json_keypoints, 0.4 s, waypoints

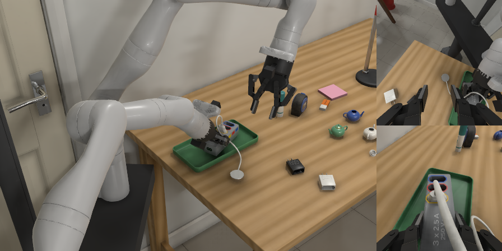R 369 474 44, 34 58 -74, 86 -50 0, 51. L 506 375 228, -28 -44 -85, -92 39 9, 44. Camera 418 -755 973, -9 81 -58, 100 8 -4
{"right": {"points": [328.9, 404.5, 133.0, 338.4, 491.9, 43.9, 399.8, 456.1, 43.8]}, "left": {"points": [538.9, 428.6, 330.6, 476.5, 387.9, 231.3, 535.3, 363.0, 225.2]}}

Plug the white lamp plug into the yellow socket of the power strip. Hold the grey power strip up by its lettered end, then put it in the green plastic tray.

{"right": {"points": [328.5, 404.7, 128.0, 331.8, 495.0, 38.3, 405.5, 452.2, 38.4]}, "left": {"points": [538.9, 428.9, 330.9, 476.4, 388.0, 231.7, 535.3, 363.1, 225.6]}}
